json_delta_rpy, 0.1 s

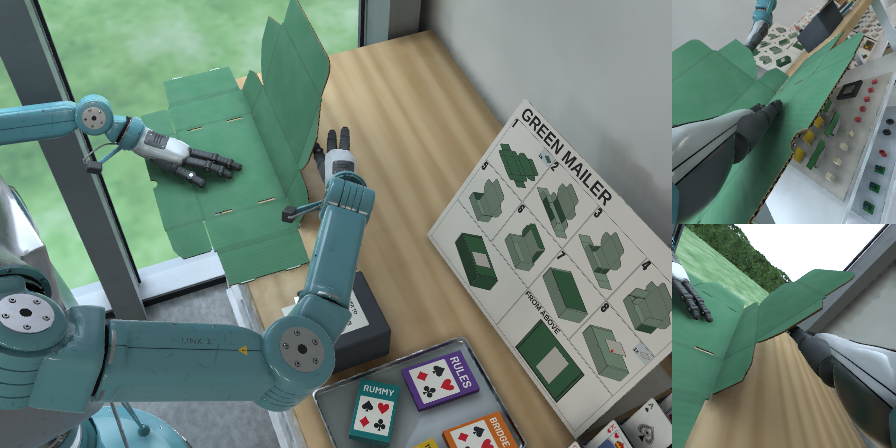R 608 -51 897, 15 27 -95, 62 73 30, 28, tips 54 105 73, 26 143 97, 5 154 102. L 455 214 774, 22 -21 -95, -67 67 -31, 32, tips 56 -104 74, 27 -145 93, 5 -157 98. Base. Camera 96 -744 1908, 37 49 -79, 80 -60 -1

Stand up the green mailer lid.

{"right": {"position": {"x": -14.8, "y": 3.6, "z": 12.9}, "rotation": {"roll": -1.0, "pitch": 0.9, "yaw": 2.7}, "grip": 0.30}, "left": {"grip": 0.17}}
